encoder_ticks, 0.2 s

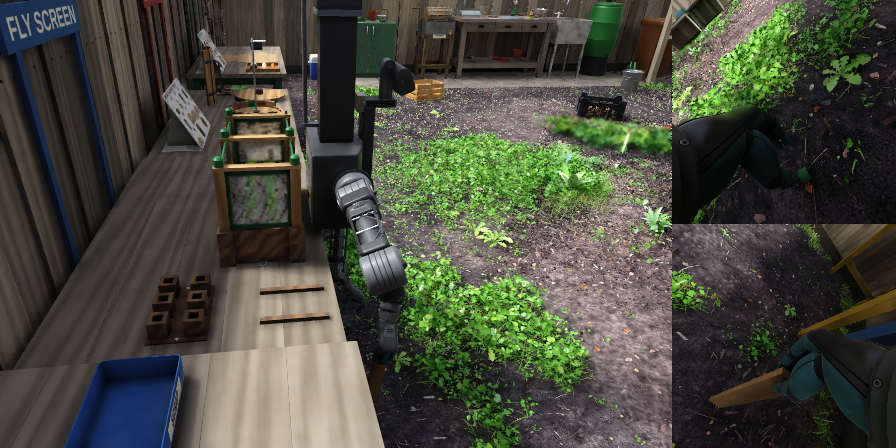R joints 24 89 -93 136 32 -75 156, 117 -381 391, -22 27 -94, -3 -96 -27, 5, tips 15 37 124, 24 57 125, 6 57 124, -10 43 56. L joints 11 37 -106 80 -33 -54 126, 114 198 117, -16 0 -99, -99 -1 16, 42, tips 15 -19 124, 24 -75 125, 6 -76 125, -10 -40 67. Torso joints 10. Base. Camera -177 -1502 1481, 11 88 -47, 99 -11 2
2323,3056,992,3598,2411,1191,3818,5,15,37,124,24,57,125,6,57,124,-10,43,56,2172,2466,838,2956,1668,1436,3486,42,15,-19,124,24,-75,125,6,-76,125,-10,-40,67,10,0,0,2048

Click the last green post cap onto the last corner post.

2323,3058,992,3599,2412,1192,3817,0,25,82,96,19,33,113,5,37,112,-10,43,56,2147,2409,839,2845,1638,1470,3536,42,15,-18,124,24,-75,125,6,-75,126,-10,-40,67,10,0,0,2048
